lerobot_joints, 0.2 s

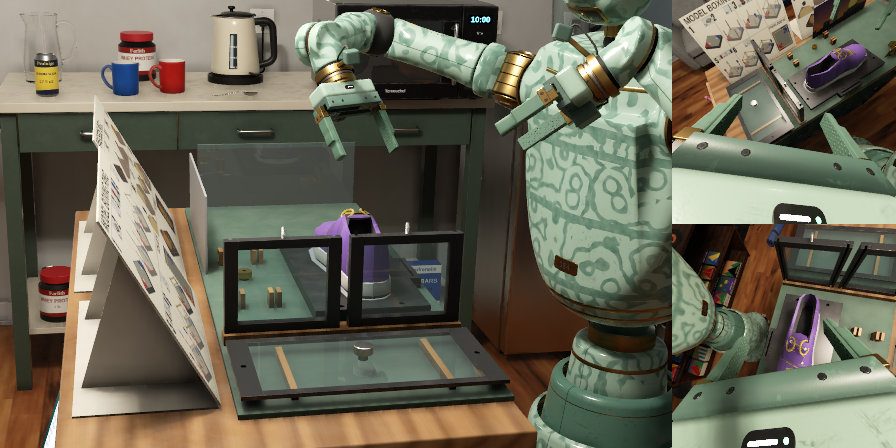R joints 124 55 -107 102 -65 80 -82, 479 -164 250, -9 64 -77, 99 13 -1, 104. L joints 81 57 -31 142 116 -103 -135, 420 158 334, 60 -50 -63, -79 -51 -35, 110. Torso joints 271. Base. Camera 1403 1347 647, -48 -83 -29, -87 49 3
{"right_j1.pos": 123.9, "right_j2.pos": 54.6, "right_j3.pos": -106.7, "right_j4.pos": 101.7, "right_j5.pos": -65.3, "right_j6.pos": 79.5, "right_j7.pos": -81.9, "right_grip.pos": 95, "left_j1.pos": 81.5, "left_j2.pos": 56.6, "left_j3.pos": -31.2, "left_j4.pos": 142.1, "left_j5.pos": 115.9, "left_j6.pos": -103.4, "left_j7.pos": -134.5, "left_grip.pos": 100, "t1.pos": 270.5, "forward.pos": 0.0, "left.pos": 0.0, "turn_left.pos": 0.0}

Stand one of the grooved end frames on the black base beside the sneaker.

{"right_j1.pos": 123.9, "right_j2.pos": 54.4, "right_j3.pos": -106.7, "right_j4.pos": 101.6, "right_j5.pos": -65.3, "right_j6.pos": 79.4, "right_j7.pos": -81.7, "right_grip.pos": 95, "left_j1.pos": 81.1, "left_j2.pos": 56.8, "left_j3.pos": -31.0, "left_j4.pos": 142.0, "left_j5.pos": 115.9, "left_j6.pos": -103.3, "left_j7.pos": -134.9, "left_grip.pos": 100, "t1.pos": 270.5, "forward.pos": -7.8, "left.pos": -13.7, "turn_left.pos": 2.3}
